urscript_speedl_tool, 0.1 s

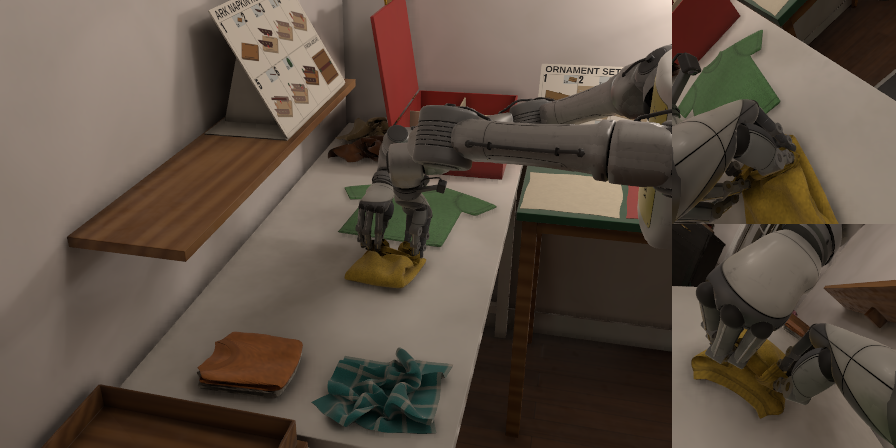R 60 847 1579, -15 91 -38, -36 -41 -84, 0, tips 17 38 133, 25 55 136, 5 55 135, -11 56 132. L 151 847 1541, -14 93 -33, -37 -36 -85, 0, tips 18 -44 134, 26 -57 136, 5 -55 136, -11 -57 131. Base. Camera 888, -2 45 89, 100 4 0

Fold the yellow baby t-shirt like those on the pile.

speedl(in_tool([-0.007, -0.036, -0.018, 0.53, -0.02, 0.00]), a=5) # right
rq_move(178) # right
set_thumb([-0.007, -0.055, 0.006]) # right
set_index([-0.004, 0.064, -0.003]) # right
set_middle([0.001, 0.049, -0.001]) # right
set_ring([0.000, 0.000, 0.000]) # right
speedl(in_tool([0.007, -0.037, -0.009, 0.44, 0.01, 0.01]), a=5) # left
rq_move(180) # left
set_thumb([-0.003, 0.068, 0.003]) # left
set_index([0.001, -0.065, 0.004]) # left
set_middle([0.000, -0.044, -0.002]) # left
set_ring([-0.003, -0.023, -0.001]) # left
set_base([0.000, 0.000, 0.00])
